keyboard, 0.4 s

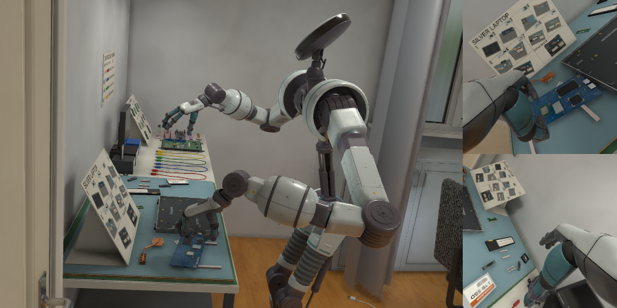R -207 475 2195, -40 92 5, -72 -27 -64, 119, tips 21 -14 152, 33 129 154, 9 130 155. L -45 682 1433, 1 100 0, 100 -1 -8, 24, tips 24 -27 133, 25 -89 135, 9 -54 93. Base. Camera 751, 3 25 97, 99 -11 0

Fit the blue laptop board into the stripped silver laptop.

L> d1 f25 w27
